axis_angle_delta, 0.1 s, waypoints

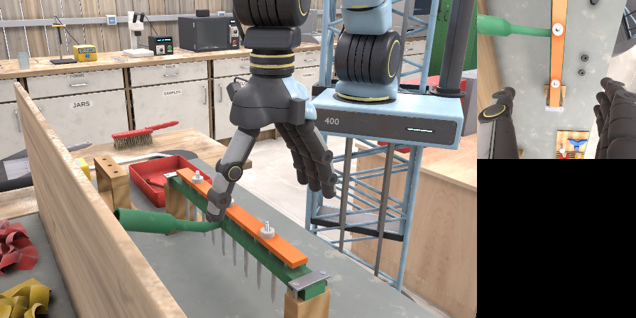R 665 -46 220, 0 0 -100, -82 57 0, 152, tips 0 -92 176, 30 90 178, 0 89 178, -30 90 178. Camera 1210 144 495, -85 -38 -36, -40 92 -1

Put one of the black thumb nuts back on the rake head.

position: -1.3 1.0 0.0; gripper: 13.7; thumb: 0.0 1.2 0.0; index: 0.0 -1.1 0.0; middle: 0.0 -1.1 0.0; ring: 0.0 -1.2 0.0
